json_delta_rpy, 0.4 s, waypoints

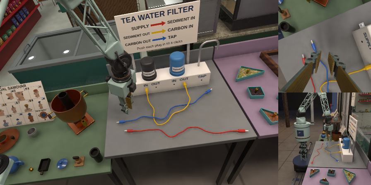R 449 539 83, -9 6 -99, 50 87 1, 28. Camera 597 -95 832, -8 70 -71, 99 -5 -15

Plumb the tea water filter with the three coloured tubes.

{"arm": {"position": {"x": -33.3, "y": -29.9, "z": -29.6}, "rotation": {"roll": -0.5, "pitch": 0.1, "yaw": 19.1}}}
